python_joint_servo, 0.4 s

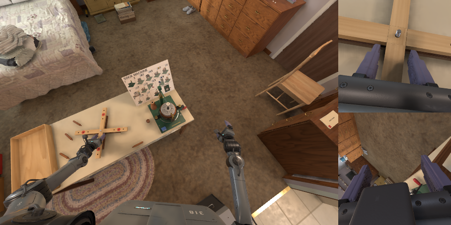R joints -23 11 7 104 -4 -35 120, 437 -369 204, 72 -12 -69, -62 34 -71, 94. L joints -5 51 -50 51 17 8 -105, 339 594 52, 69 10 -72, 14 -99 0, 52. Torso joints 666. Base. Camera 216 4 1013, 36 2 -93, 7 -100 0
right.servo_j([-0.409, 0.192, 0.128, 1.812, -0.078, -0.611, 2.101])
right.gripper.move(0.094)
left.servo_j([-0.088, 0.894, -0.881, 0.895, 0.302, 0.134, -1.826])
left.gripper.move(0.052)
torso.move(0.666)
base.move(0.000, 0.000, 0.000)

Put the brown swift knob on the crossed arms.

left.servo_j([-0.175, 0.993, -0.857, 1.073, 0.329, 0.048, -1.784])
